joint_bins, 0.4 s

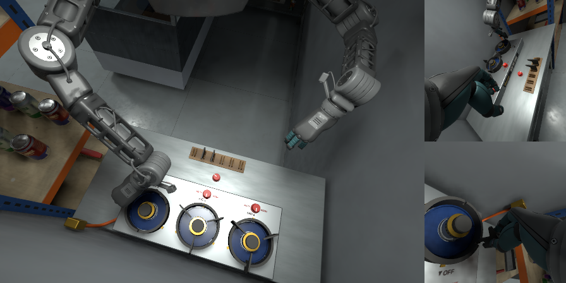R joints 82 24 -118 71 58 -86 100, 590 -277 176, -28 -28 -92, 67 -75 2, 0, tips 15 40 123, 21 54 125, 7 53 125, -10 43 56. L joints 22 61 -23 113 79 -69 -30, 486 286 313, 3 7 -100, -52 85 5, 36, tips 15 -22 124, 24 -72 126, 7 -72 126, -10 -40 66. Torso joints 530. Base. Camera 744 -35 917, -41 7 -91, 8 100 4

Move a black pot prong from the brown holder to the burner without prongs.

90 140 194 128 77 102 105 0 128 128 128 128 128 128 128 128 128 128 128 128 128 128 128 128 128 128 128 94 128 128 128 128 128 128 128 128 128 128 128 128 127 128 128 128
